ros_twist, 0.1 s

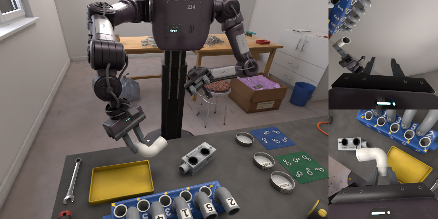R 670 -197 128, 8 34 -94, 69 -70 -19, 27. L 522 15 253, 96 -16 22, -4 73 69, 45. Camera 1102 -152 543, -83 6 -55, 6 100 2

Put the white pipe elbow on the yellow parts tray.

right_twist: {linear: {x: 0.034, y: -0.167, z: -0.134}, angular: {x: -0.50, y: -0.04, z: -0.93}}
right_gripper: {position: 0.000}
left_twist: {linear: {x: 0.000, y: -0.004, z: 0.000}, angular: {x: 0.00, y: 0.00, z: 0.00}}
left_gripper: {position: 0.045}
